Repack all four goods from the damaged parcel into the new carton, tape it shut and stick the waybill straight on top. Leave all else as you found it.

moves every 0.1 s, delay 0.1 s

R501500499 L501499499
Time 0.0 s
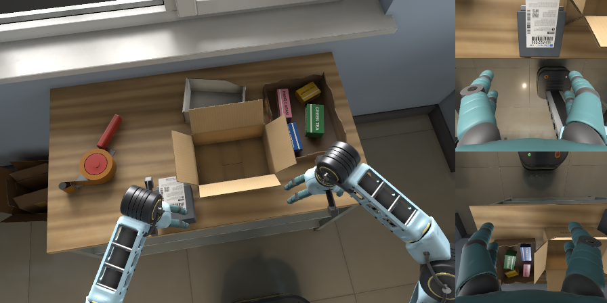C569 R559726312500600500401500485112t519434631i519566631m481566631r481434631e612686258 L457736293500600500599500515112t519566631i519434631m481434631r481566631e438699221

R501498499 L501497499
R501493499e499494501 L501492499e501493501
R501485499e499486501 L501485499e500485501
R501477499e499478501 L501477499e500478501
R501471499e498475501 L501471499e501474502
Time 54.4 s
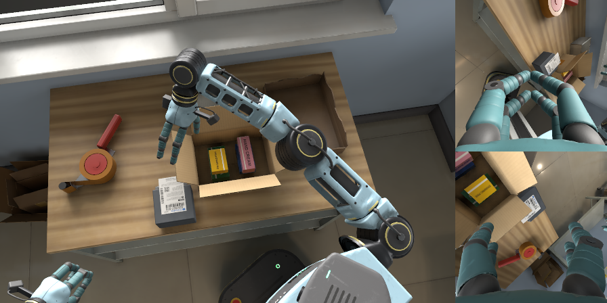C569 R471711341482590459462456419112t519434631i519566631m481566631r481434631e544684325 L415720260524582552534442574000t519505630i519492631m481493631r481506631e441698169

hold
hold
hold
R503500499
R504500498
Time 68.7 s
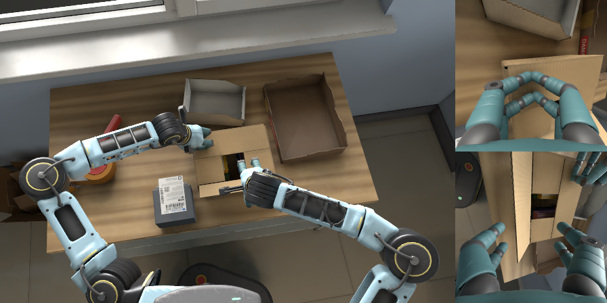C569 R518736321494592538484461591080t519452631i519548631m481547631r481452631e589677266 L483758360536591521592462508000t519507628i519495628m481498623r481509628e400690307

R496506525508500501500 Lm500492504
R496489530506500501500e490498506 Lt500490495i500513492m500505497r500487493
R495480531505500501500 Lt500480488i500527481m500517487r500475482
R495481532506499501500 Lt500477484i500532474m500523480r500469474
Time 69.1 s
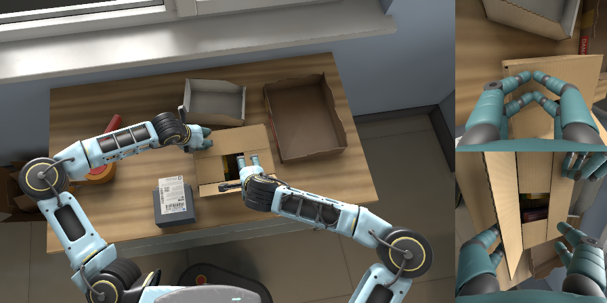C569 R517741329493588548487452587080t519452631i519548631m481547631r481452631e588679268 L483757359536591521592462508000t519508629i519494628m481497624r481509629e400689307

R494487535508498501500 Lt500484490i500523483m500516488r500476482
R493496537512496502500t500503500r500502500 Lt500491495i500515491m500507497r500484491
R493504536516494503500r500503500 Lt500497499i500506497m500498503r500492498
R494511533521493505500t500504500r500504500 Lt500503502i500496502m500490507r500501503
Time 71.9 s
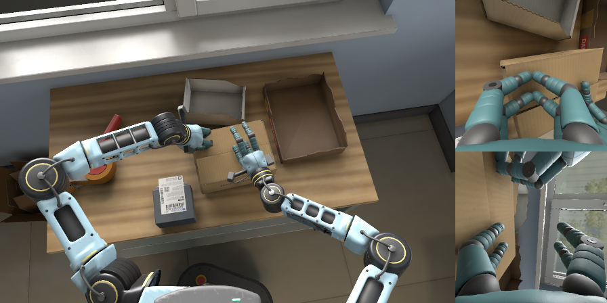C569 R512746358461521590492402519081t519451631i519548631m481548631r481452631e594713268 L483757359536591521592462508000t519507628i519495627m481497624r481509629e400690307

R500501501 Lt500483490i500524483m500517488r500475482
L498505500t500490494i500515490m500507496r500483490
Lt500496499i500507497m500499502r500491497
Lt500503502i500497502m500491506r500500502
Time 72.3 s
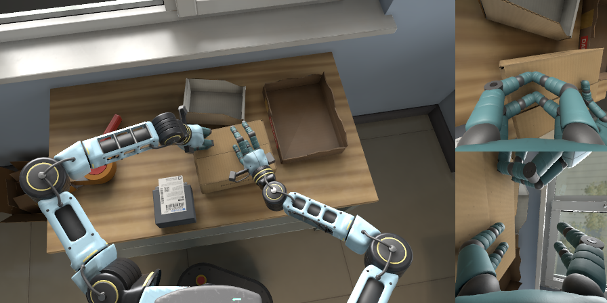C569 R512746359459521589491402519080t519451631i519548631m481548631r481452631e595713267 L483758360536591522592462508000t519507628i519496626m481500621r481508628e400690307

Rt500499500 Lt500504502i500495502m500490506r500501503
hold
Lt500494497i500508496m500501500r500491497
Lt500482490i500524485m500515490r500478486
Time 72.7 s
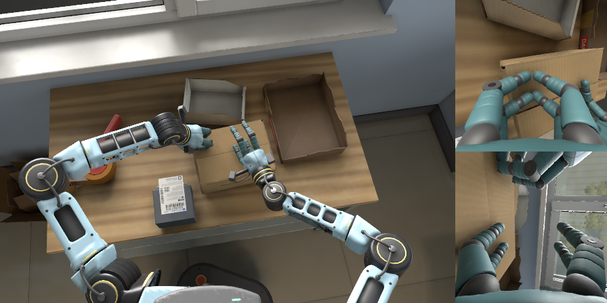C569 R512746359459521589491402519080t519452631i519548631m481548631r481452631e595713267 L483757359536591521592462508002t519510630i519492628m481496624r481509629e400690307

L500500500500500500500t500475484i500533475m500524480r500468474
Lt500478486i500530476r500469475
Rr500499501 Lt500480487i500528477m500519484r500470476
R500500499 Li500527477r500471477
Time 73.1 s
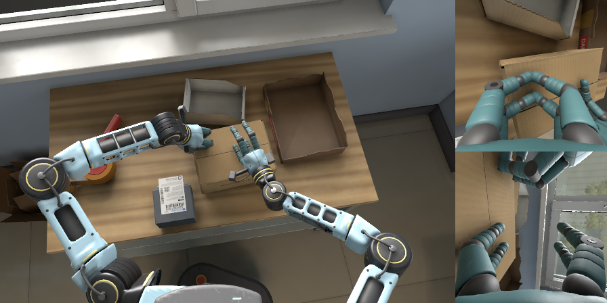C569 R512746359459521589491402520080t519452631i519548631m481548631r481453631e595713267 L483757359536591521592461508000t519506628i519497626m481500621r481507628e400690307

L500499499500500500500t500481487
Rr500499500 Lt500482487i500526478
Li500525478
Lt500482487i500524478
Lt500482488i500524479
R500501499t500498500 Lt500487492i500520484m500514489r500475482
R500503499r500498499 Lt500505500i500499498m500494501r500496496
L498493499501500502500t500526505i500472506m500469508r500523505
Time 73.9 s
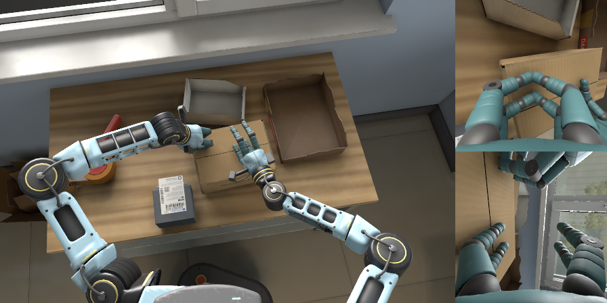C569 R512746359459521589491402519079t519453631i519548631m481548631r481453632e595713267 L483757359536591521592461508000t519507626i519497625m481500621r481507628e400690307

Rt500497500r500497499 L493481499t500533505i500462506m500461508r500534505
L481471501500502503500t500526504i500468506m500468507r500530505
Rt500496500 L464469504496506505500t500511500i500483501m500480503r500516501
Rr500496500 L448475508493509508500t500501499i500495500m500494501r500504499
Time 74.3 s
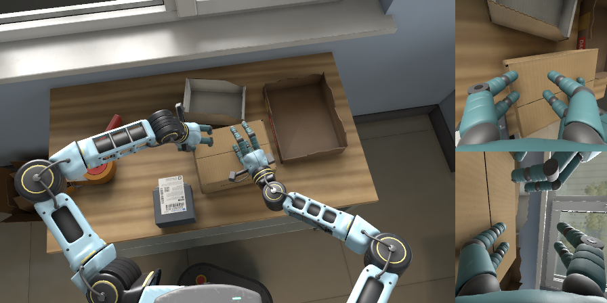C569 R512746359459521589491402519079t519453631i519548631m481548631r481454631e595714267 L480752359535591521593463507053t519536632i519468631m481468629r481533633e398689305

Rt500496500 L436487511491512510500t500498500i500500501m500500501
Rt500496500r500496500 L429497513489514511500t500497500i500502500m500503500r500498499
Rr500496499 L427503514488515512500e499501499
Rt500496499r500496499 L426504515488515513500t500498500i500502500m500503501e505497504
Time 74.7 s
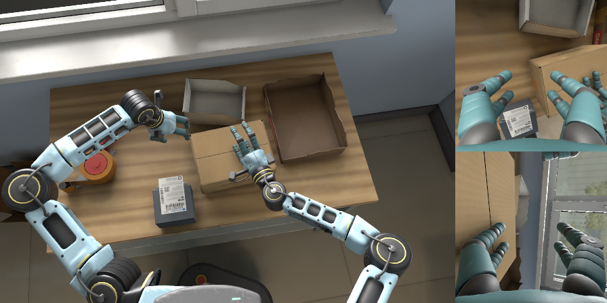C569 R512746359459521589491402519079t519453632i519548631m481548631r481453631e595714267 L459746363527596509596473498057t519537631i519463631m481463630r481536632e393691301

L426504515489515513500r500499500
Rr500495499 L426504514489515513500t500499500i500502500r500499500
Rt500495499 L427504514489515513500t500499500m500501500
L427504514489515513500t500499500m500501500r500499500
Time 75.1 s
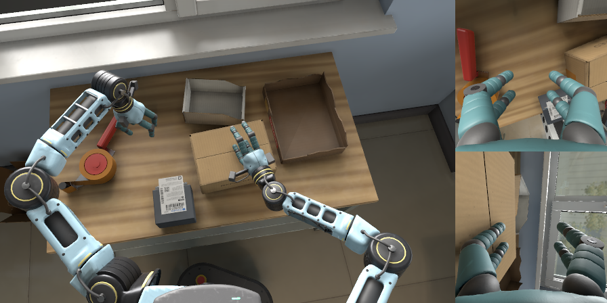C569 R512746359459521589491402519079t519452631i519548631m481548631r481452631e595714267 L433748368513599491597486483054t519535631i519465631m481465631r481535631e395690303

R500502499 L427504514489515514500t500499500r500499500
L436509512491513512500t500499500i500501500m500501500r500498500
L452517508493510510500t500499500
Rr500495500 L471519504496506506500
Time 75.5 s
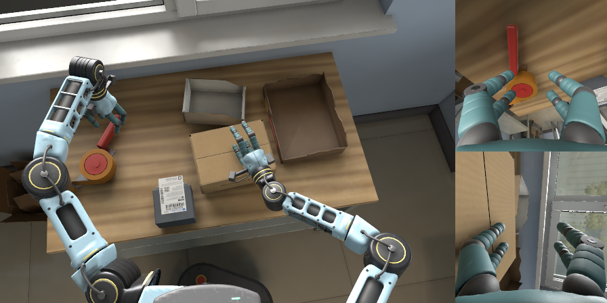C569 R512746359459521589491402519080t519452631i519548631m481548631r481452631e595714267 L407750373497597478594496467052t519534631i519466631m481466631r481534631e402692309

L486513502498503504500
hold
hold
hold
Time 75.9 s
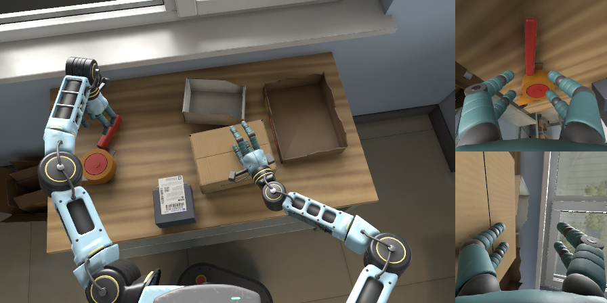C569 R512746359459521589491402519079t519452631i519548631m481548631r481452631e595714267 L400755374490596474593499463051t519533631i519466631m481466631r481533632e406695312

hold
hold
L502499499
Rt501494499r500494499
hold
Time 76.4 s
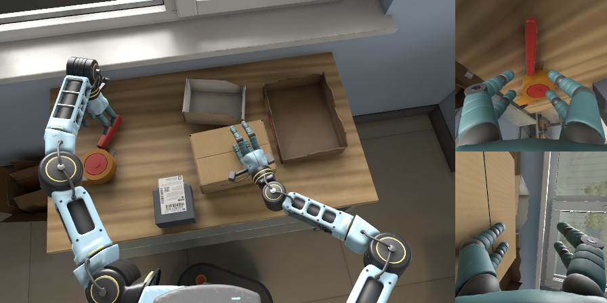C569 R512746359459521589491402519079t519452631i519548631m481548631r481452631e595714267 L400755375490596474593500462051t519533631i519466631m481466631r481533632e406695312

hold
L501515499t500495500i500505500m500505500r500495500
Rt500494499 L501532499500501500500
L500545499t500495500i500505500m500505500r500494500
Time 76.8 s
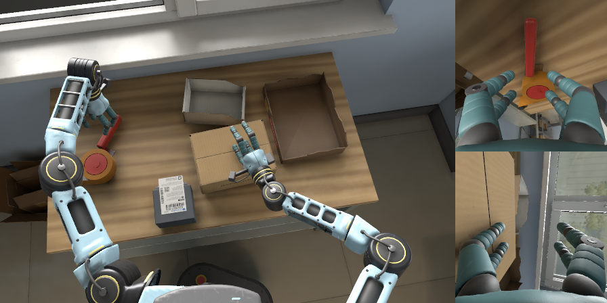C569 R512746359459521589491402519080t519452631i519548631m481548631r481452631e595714267 L400757375490596474593500462047t519531631i519468631m481468631r481531632e406695312

L499547499t500495500i500505500m500505500r500494500
L498542497t500495500i500505500m500505500r500494499
L498533495t500495500i500505500m500505500r500494499
L499520495t500495500i500505500m500505500r500494500
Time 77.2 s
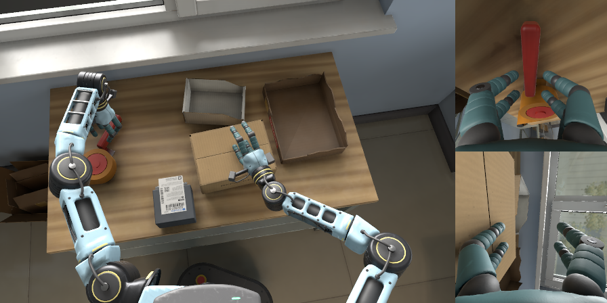C569 R512746359459521589491402519080t519452631i519548631m481548631r481452631e595714267 L400773374490596474592500462035t519525631i519474631m481474631r481525631e408702314

Lt500495500i500505500m500505500r500495500
Rr500494499 Lt500495500i500505500m500505500r500495500
Lt500495500i500505500m500505500r500495500
Lt500495500i500505500m500505500r500495500
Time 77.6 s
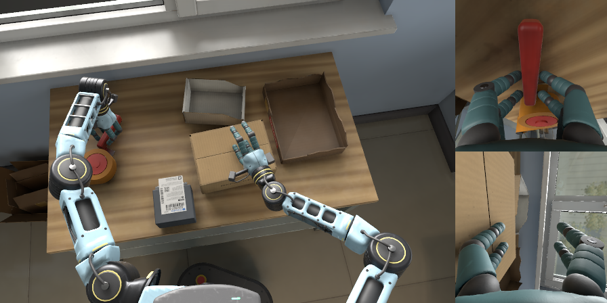C569 R512746359459521589491402519080t519452631i519548631m481548631r481452631e595714267 L399777373490596474592500462023t519519631i519479631m481479631r481519631e407704313

Lt500495500i500505500m500505500r500495500
Lt500499500i500501500m500501500r500499500
Rt499494499 Lt500489495i500516493m500517493r500484493
Lt500479489i500531483m500532483r500470483
Lt500473484i500540474m500540474r500461474
Lt500474486r500463475
